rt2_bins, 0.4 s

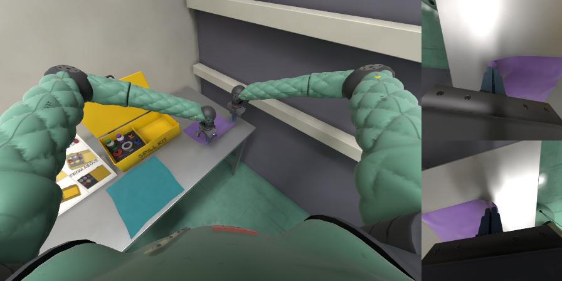R 834 -234 70, 0 1 -100, -77 -64 0, 2. L 670 -39 72, 0 0 -100, 84 54 1, 2. Base. Head -5 52. Camera 142 -10 755, 61 -5 -79, -9 -100 0

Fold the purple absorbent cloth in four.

0 102 107 107 128 128 128 243 102 106 107 129 128 121 243 128 128 128 128 128
